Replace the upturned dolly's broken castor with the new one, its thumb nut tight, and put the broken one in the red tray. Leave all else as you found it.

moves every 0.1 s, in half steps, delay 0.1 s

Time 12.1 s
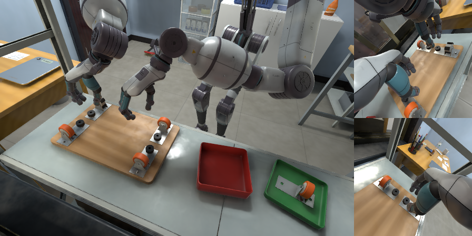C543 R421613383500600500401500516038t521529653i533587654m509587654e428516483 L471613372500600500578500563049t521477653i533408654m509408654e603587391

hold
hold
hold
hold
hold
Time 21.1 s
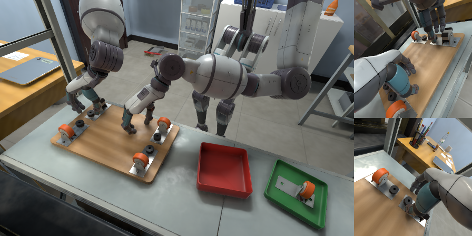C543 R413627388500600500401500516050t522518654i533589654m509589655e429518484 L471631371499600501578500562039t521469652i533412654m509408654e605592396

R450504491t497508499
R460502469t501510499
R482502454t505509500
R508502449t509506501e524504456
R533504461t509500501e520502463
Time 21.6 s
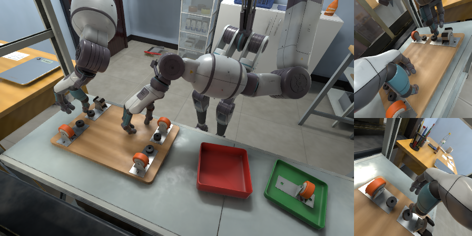C543 R406626382500600500401500516034t517534652i533589654m509589655e431520480 L471631371499600500578500562039t521470652i533412654m509408654e605592396

R546504480t507495501e512500479
R544506507t503491502e497500501
R536504525t499489502e488496516
R521504523t496490501
Rt493493500
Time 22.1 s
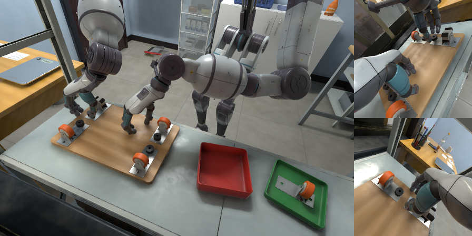C543 R416627383500600499401500516043t527526654i533589654m509589655e431519480 L471631371499600501578500562039t521470652i533412654m509408654e605592396

Rt493497500
Rt496500500
R497502501t499503500
R490502517
R482502531
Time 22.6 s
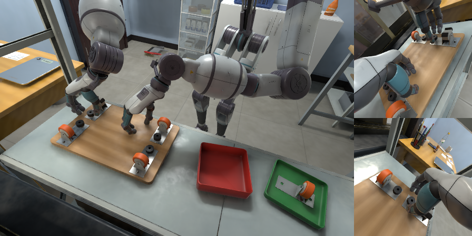C543 R416626385500600500401500516045t522523654i533589654m509589655e430519481 L471631371499600501578500562039t521470652i533412654m509408654e605592396

R467502530t500504499
R454502516t499506499
R452502491t501508499e502496497
R459502470t504509499e511500476
R482502454t506508499e521504463
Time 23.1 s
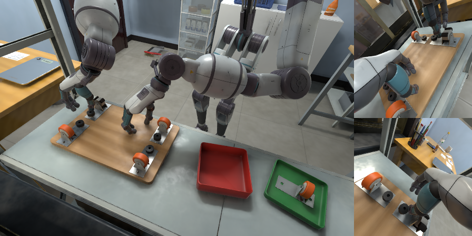C543 R406626387500600500401500516040t517528652i533589654m509589655e429518484 L471631371499600500578500562039t521470652i533411654m509408654e605592396

R507506451t507503500
R529504461t504499501
R542504478t503495501
R542502503t499494501
R537502523t497492501
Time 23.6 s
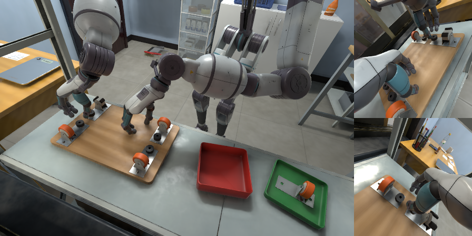C543 R413626380500600500401500516036t527533652i533589654m509589655e432520478 L471631371499600501578500562040t521470652i533412654m509408654e605592396

R519504540t494492501e482488529
R497504546t492494501
R472502537t492498500
R458504522t494503500
R451504498t498505499
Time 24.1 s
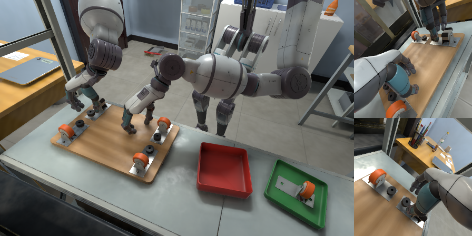C543 R412626389500600500401500516048t518521654i533589654m509589655e428518485 L471631371499600501578500562039t521470652i533411654m509408654e605592396

R458504481t502504499i500499500m500498499
R473506487t506509499m500497499
R491510504t508519497i499493498m500492497e496496503
R511510518t508531493i499486497m500486496
R526504519t505534489i498483495m500484494
